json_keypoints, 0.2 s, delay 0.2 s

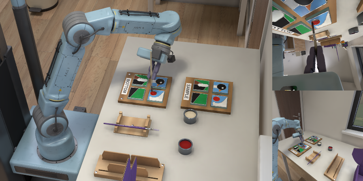R 440 111 97, -18 -71 -69, 97 -25 0, 6. Camera 672 -1070 1193, -17 70 -70, 98 21 -3
{"arm": {"points": [461.2, 196.0, 178.8, 427.4, 114.5, 96.6, 452.3, 108.1, 96.6]}}

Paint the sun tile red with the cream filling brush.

{"arm": {"points": [480.3, 192.4, 177.8, 448.6, 110.3, 95.5, 468.0, 105.3, 95.5]}}
